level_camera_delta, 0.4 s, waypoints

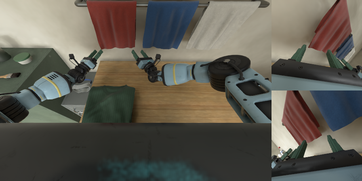R 15 372 543, -50 -21 84, 76 36 54, 70. L -255 373 546, 51 -22 83, 74 -38 -56, 70. Base. Head 0 57. Camera 1353, 0 84 54, 100 0 0

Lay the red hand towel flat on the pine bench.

R472484543504498499500 L520503543504502501500
